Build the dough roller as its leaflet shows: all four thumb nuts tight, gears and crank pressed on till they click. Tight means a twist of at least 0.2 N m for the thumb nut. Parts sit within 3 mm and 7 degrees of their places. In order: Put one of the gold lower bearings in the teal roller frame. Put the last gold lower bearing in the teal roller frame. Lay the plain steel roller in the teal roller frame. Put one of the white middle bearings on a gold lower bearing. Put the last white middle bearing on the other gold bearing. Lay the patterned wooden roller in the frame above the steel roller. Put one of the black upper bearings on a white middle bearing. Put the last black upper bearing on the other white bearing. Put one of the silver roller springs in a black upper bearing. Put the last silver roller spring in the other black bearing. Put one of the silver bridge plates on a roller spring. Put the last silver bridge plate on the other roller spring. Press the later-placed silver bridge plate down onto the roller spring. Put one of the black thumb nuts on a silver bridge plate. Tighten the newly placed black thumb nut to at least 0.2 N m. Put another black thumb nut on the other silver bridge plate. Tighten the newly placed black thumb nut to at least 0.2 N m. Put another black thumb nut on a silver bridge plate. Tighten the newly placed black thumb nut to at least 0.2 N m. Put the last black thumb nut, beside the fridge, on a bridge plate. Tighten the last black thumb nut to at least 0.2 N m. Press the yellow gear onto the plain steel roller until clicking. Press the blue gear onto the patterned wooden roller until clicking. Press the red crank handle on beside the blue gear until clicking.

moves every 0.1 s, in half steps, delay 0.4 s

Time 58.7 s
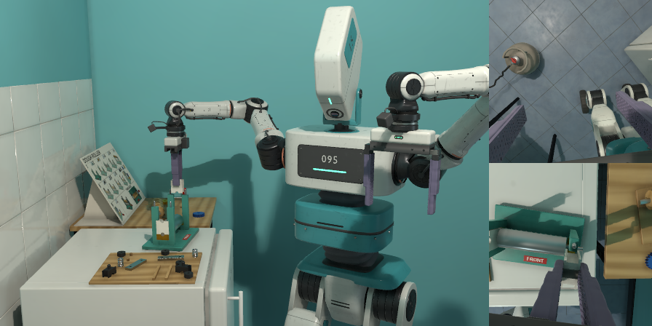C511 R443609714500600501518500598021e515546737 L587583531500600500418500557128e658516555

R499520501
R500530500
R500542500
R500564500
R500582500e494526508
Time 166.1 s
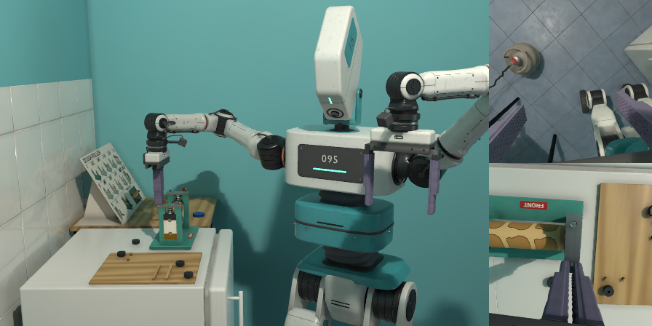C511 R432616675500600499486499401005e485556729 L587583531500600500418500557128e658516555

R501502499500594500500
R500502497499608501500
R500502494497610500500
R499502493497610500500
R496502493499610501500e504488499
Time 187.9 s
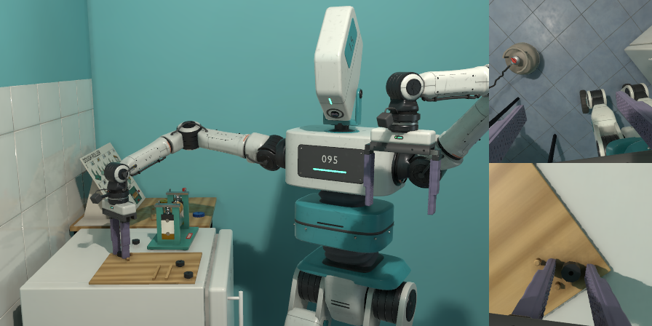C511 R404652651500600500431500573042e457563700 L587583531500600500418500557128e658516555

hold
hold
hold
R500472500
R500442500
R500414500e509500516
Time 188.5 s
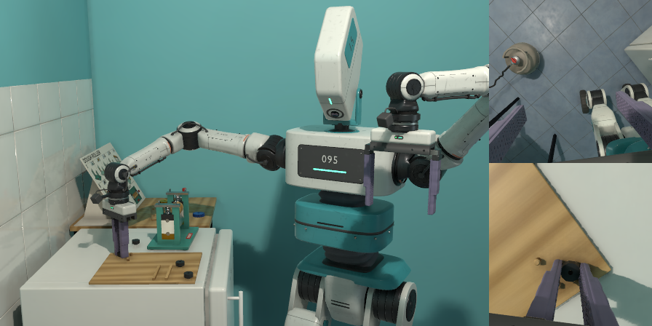C511 R404652651500600500431500573025e457563700 L587583531500600500418500557128e658516555

R504396502500496500500e509488513
R514386506501480499500e511488515
R526392514501462499500e513486518
R535420520501448499500e520468522
R539446524501442499500e527456527
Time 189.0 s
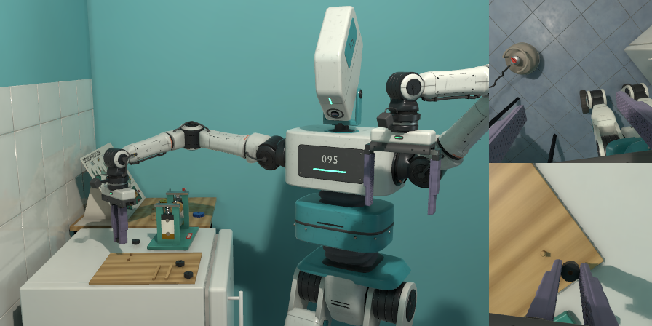C511 R404634651499600499431500572025e459562703 L587583531500600500418500557128e658516555

R542460524501436499500
R546468526501424499500
R551474529501416499500
R554478529501414499500
R554480529501414499500
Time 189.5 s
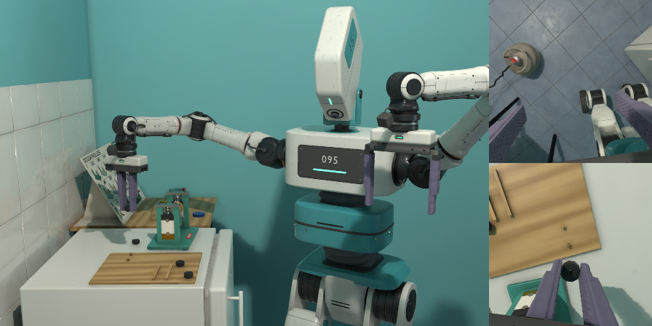C511 R413614655499600499405499530025e465554710 L587583531500600500418500557128e658516555

R553482528500414497500
R553482528500412497500
R553482528501412499500
R553484528501414499500
R553492528501414499500
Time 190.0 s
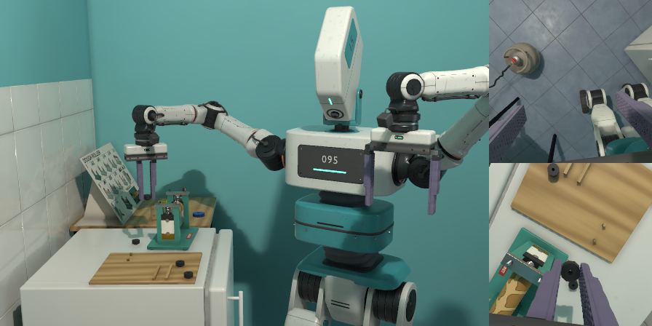C511 R426608663499600500409499458025e475548718 L587583531500600500418500557128e658516555

R546506526500424500500
R528528515500452500500
R513538505501480499500
R503526500501494499500
R500510500
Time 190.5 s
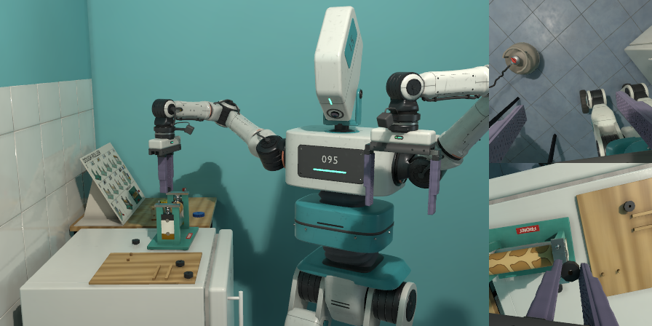C511 R441605671499600499475499403025e490548729 L587583531500600500418500557128e658516555

hold
hold
R503472503500498500500
R507452505500494500500
R512486508500492500500
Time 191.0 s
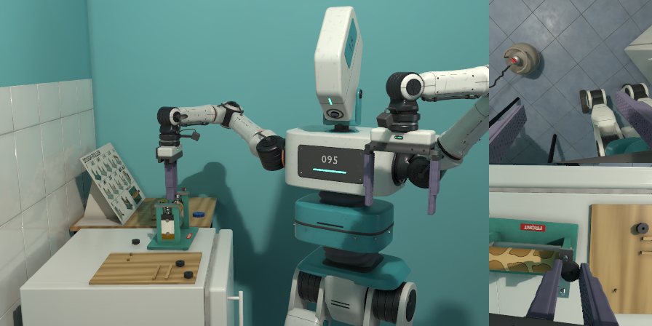C511 R443611672500600500484500401025e491548730 L587583531500600500418500557128e658516555

R515532508500490500500
R510536505
R503516503
hold
hold
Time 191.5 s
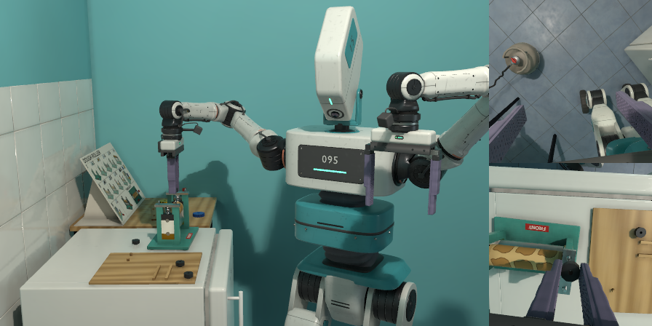C511 R446609673500600499490499400025e493548731 L587583531500600500418500557128e658516555

hold
R500506500
R500510500
R500510500501498499500
R500510500
R500512500
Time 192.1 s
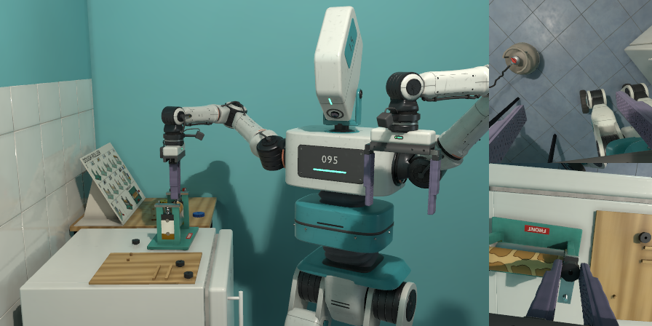C511 R446611674499600499491499400025e494549732 L587583531500600500418500557128e658516555

R500512500
R500508500
hold
hold
R500500500500546500500
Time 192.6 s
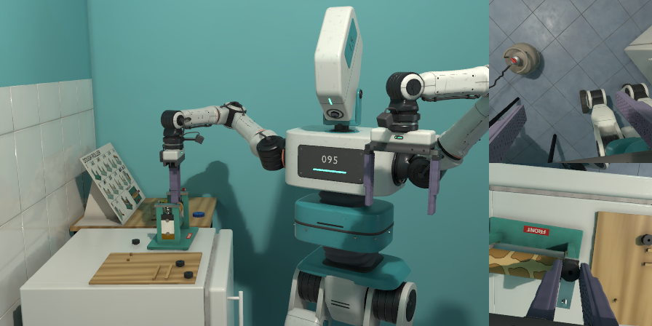C511 R446614674500600500492500400025e493549732 L587583531500600500418500557128e658516555

R500502500500594500500
R500502500500608500500
R500500500500608500500e506480495
R500500500500608500500
R500500500499608501500
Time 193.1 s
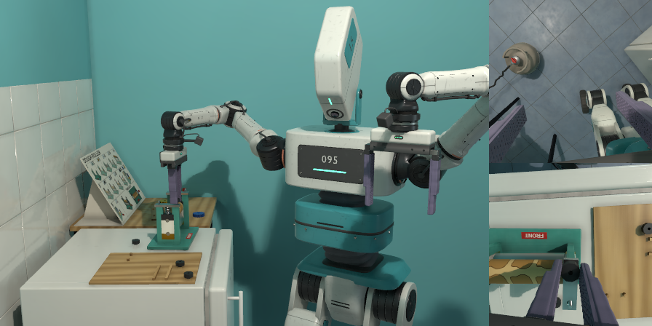C511 R446615674500600500468500405025e494548731 L587583531500600500418500557128e658516555

R500502500500608500500
R500502500500608500500
R500500500500608500500
R500500500500608500500
R500500500500608500500e505484493
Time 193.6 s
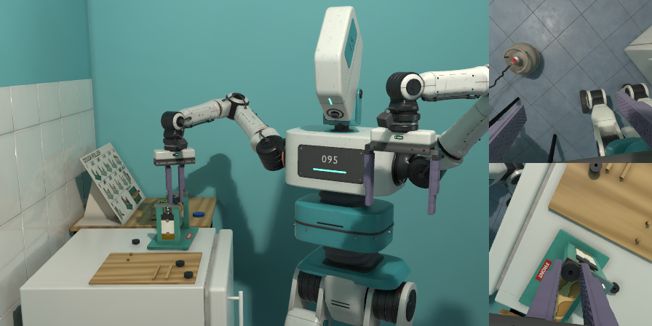C511 R446615674500600500400500490025e496539728 L587583531500600500418500557128e658516555

R500500500500608500500e499498499
R500500500500608500500e500502500
R500500500500608500500e499504501
R500500500500608500500e500500500
R500500500500608500500e499504501
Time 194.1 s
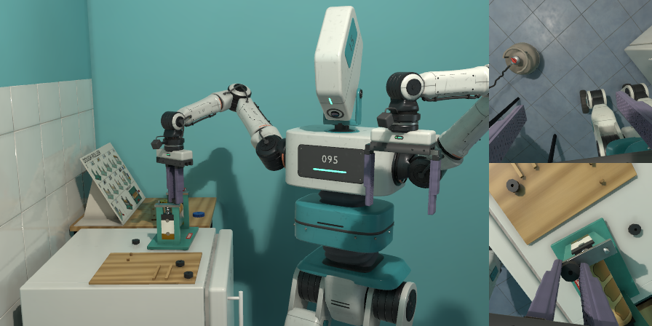C511 R446615674500600500441500581025e498533726 L587583531500600500418500557128e658516555

R500500500500608500500e501496499
R500500500500610500500e500498500
R500500500500610500500e501498499
R500500500500608500500e500500500
R500500500500608500500e500504503
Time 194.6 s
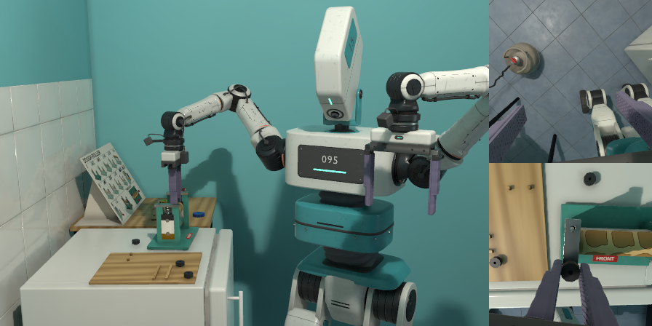C511 R446615674500600500530500596025e498533726 L587583531500600500418500557128e658516555

R500500500500608500500e500498500
R500500500500608500500
R500500500500602500515e509468481
R500500500500564500509
hold
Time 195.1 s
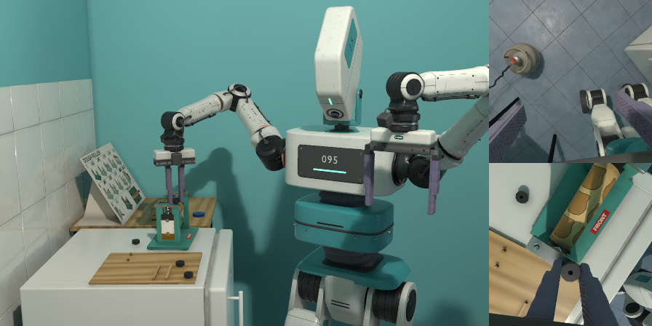C511 R446615674500600500599500512025e498533725 L587583531500600500418500557128e658516555

hold
hold
hold
hold
hold
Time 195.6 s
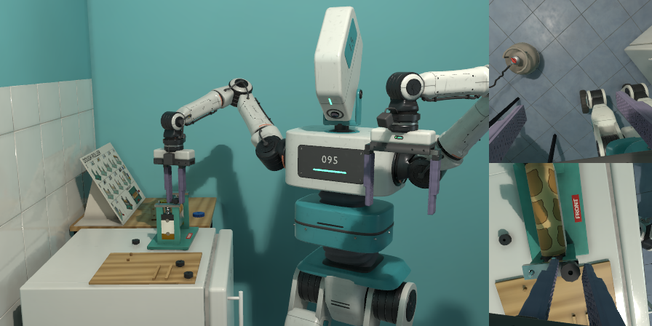C511 R446615674500600500593500464034e499528723 L587583531500600500418500557128e658516555

R500502500500452500500
R500502500501404501500
R500500500501388501500
R500500500501388499500e488542522
R500500500501388499500
R500500500500386500500
R500500500500386500500
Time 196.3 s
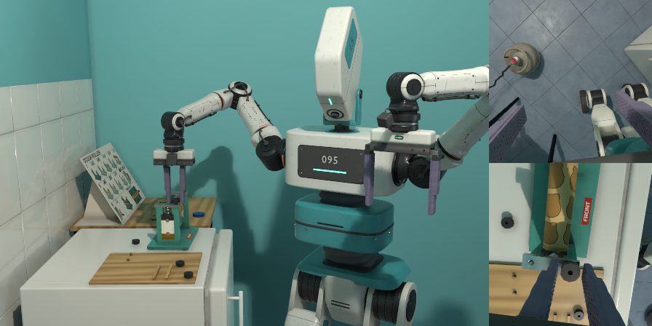C511 R446615674499600500599501510034e498533726 L587583531500600500418500557128e658516555

R500500500501388501500
R500500500500388500500e491532511
R499500501501386499500
R499500501503386500500
R500500500501388501500e493528507
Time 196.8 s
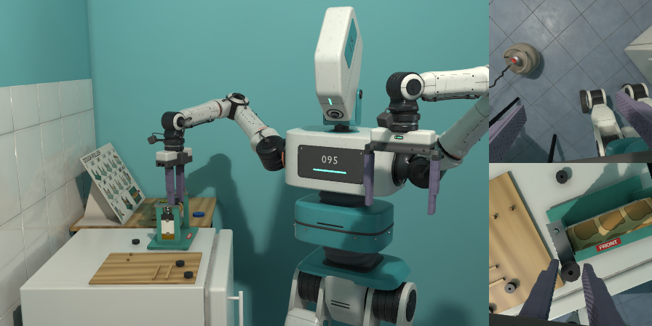C511 R446615673499600500537500593034e496543730 L587583531500600500418500557128e658516555

R501500499500388500500
R500500500501386499500
R500500500501386499500
R500500500500386500500e494524503
R500500500500388500500
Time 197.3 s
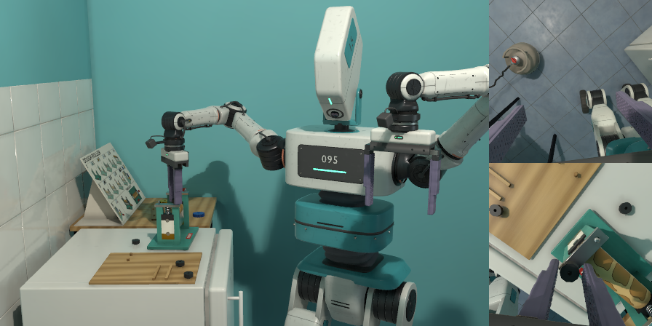C511 R446615673499600500435499576034e493551732 L587583531500600500418500557128e658516555

R500500500501388499500
R500500500501386499500e491522503
R500502500500386500500
R500502500500388500500
R501500501503388500500
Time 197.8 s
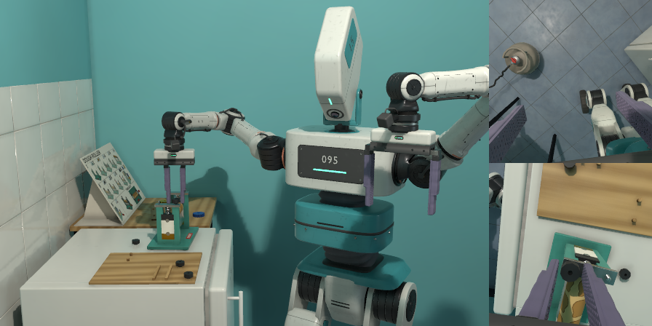C511 R446615674499600500402499478034e492556733 L587583531500600500418500557128e658516555

R500500500503386500500e492520500
R500500500500386500500
R500500500500386500500
R501500501501396499466
R500500500501436499500
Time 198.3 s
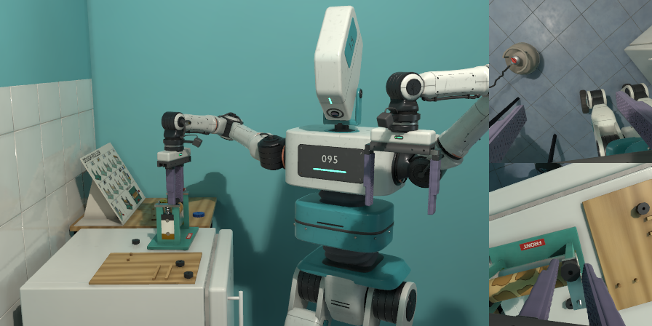C511 R446615674499600500474500403034e490562733 L587583531500600500418500557128e658516555

R497500500500478500500
hold
R500500500
hold
hold
